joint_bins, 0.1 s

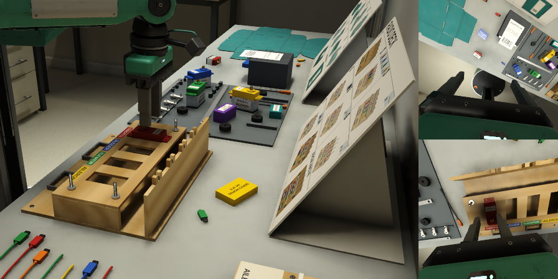R joints 119 89 -121 119 -90 88 45, 428 -483 91, -2 1 -100, -27 -96 0, 38. L joints 117 30 -94 95 -66 97 -115, 562 110 319, 0 0 -100, 0 -100 0, 110. Torso joints 554. Base. Camera 526 -1298 431, 2 90 -43, 100 0 3

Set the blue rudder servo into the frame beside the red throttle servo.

126 117 131 133 132 125 129 89 128 128 128 128 128 128 128 255 128 128 128 128
